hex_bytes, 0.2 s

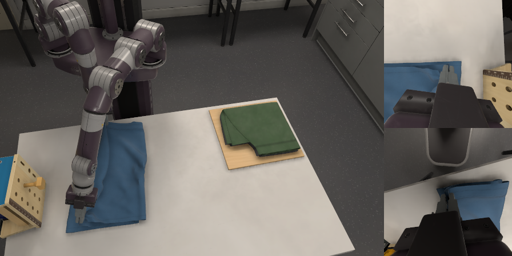R -328 1084 826, 0 100 0, 99 0 14, 8. L -339 1078 392, -17 87 -47, -98 -17 4, 3. Base. Camera 1139, 4 80 60, 100 -5 0

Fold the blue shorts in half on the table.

7FE7E68698008047BEF437B18098BD7FD8167E0F75800800800
